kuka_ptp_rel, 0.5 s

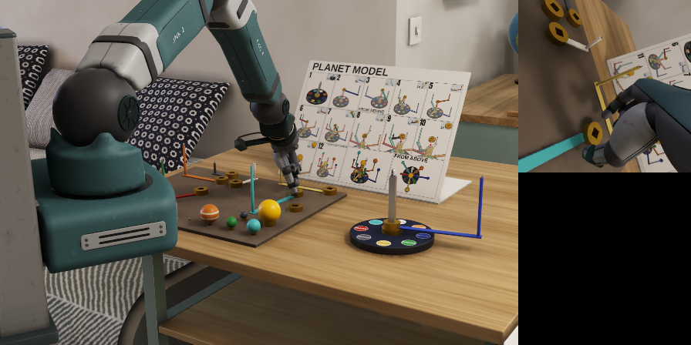R joints -39 57 84 -1 -25, 582 429 852, 23 -14 -96, 51 86 0, 30, tips 15 16 124, 15 79 125, 7 43 74. Torso joints 677. Base. Camera -169 -1032 1372, 40 87 -29, 91 -42 -3

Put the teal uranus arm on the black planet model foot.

PTP_REL {A1 0.08, A2 1.18, A3 -0.59, A4 -0.54, A5 -0.06}
GRIP(23.9)
SET_thumb({thumb_x 0.1, thumb_y 4.1, thumb_z -0.1})
SET_index({index_x 0.0, index_y -5.7, index_z -0.1})
